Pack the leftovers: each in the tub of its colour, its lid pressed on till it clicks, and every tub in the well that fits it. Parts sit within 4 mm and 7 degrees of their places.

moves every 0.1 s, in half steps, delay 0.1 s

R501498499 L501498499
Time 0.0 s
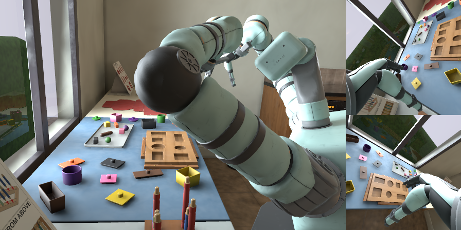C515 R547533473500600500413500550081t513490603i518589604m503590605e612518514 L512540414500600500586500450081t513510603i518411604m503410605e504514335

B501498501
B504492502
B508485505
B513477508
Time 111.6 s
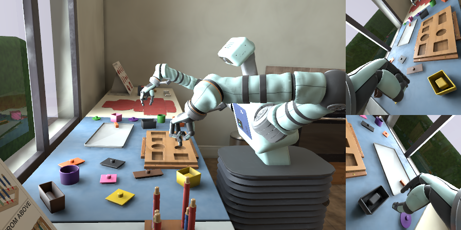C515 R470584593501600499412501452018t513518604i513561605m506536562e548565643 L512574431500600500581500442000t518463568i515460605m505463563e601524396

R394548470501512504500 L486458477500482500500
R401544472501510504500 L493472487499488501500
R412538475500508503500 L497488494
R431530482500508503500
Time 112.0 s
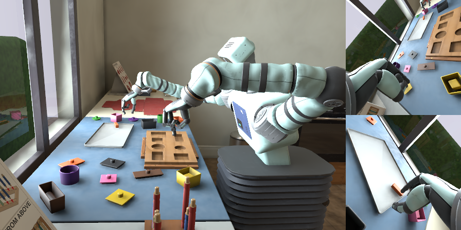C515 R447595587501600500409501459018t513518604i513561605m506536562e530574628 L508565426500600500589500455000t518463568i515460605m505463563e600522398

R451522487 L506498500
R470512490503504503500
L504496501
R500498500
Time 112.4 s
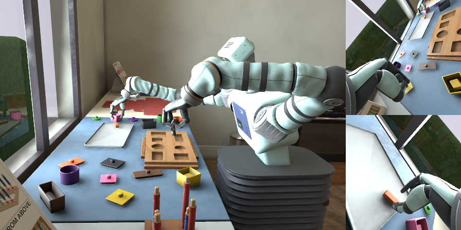C515 R434601584501600500407501463018t513518604i513561605m506536562e522575617 L508564425500600500590500455000t518463568i515460605m505463563e600522398

R501498501
hold
hold
hold
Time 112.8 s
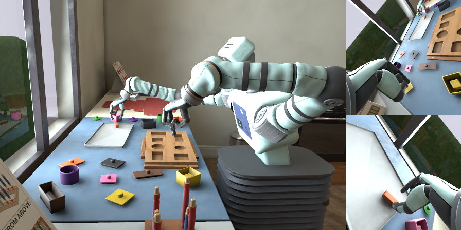C515 R434601583500600501407500463018t513518604i513561605m506536562e522575617 L508564426500600500589500455000t518463568i515460605m505463563e600522398

R501496501
R500496503
hold
hold
R503510500499500501500t500502500i500498500
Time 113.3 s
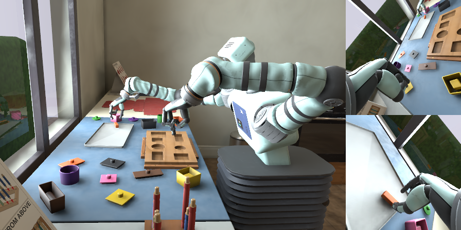C515 R434601584500600501407500463018t513518604i513561605m506536562e522575616 L508564426500600500589500455000t518463568i515460605m505463563e600522398

R503522497497500500500t500503499i500496499
R503526497t500504499i500495499m500500498
R503524500t500501500i500499500m500500501
R503520500t500502500i501497500m500500499
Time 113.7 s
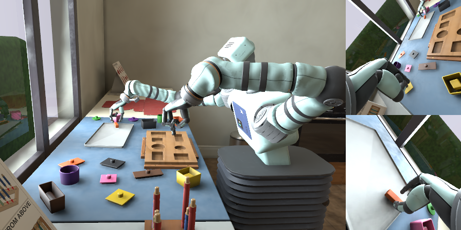C515 R434606583500600499407500463013t513521604i513557605m506536561e523578616 L508564426500600500589500455000t518463568i515460605m505463563e600522398

R503518500m500500498
R503510500t500499500i500501500m500500501
hold
hold
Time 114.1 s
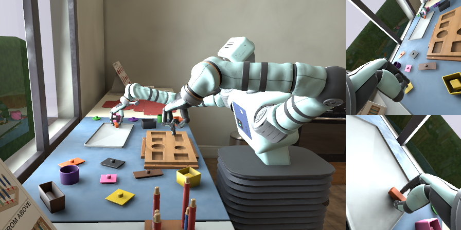C515 R434610583500600499407500464012t513521604i513556605m506536561e523580616 L508564426500600500589500455000t518463568i515460605m505463563e600522398

Rt500501500i500498500
Rt500503500i500496500
hold
Rt500503500i500496500
Rt500503500
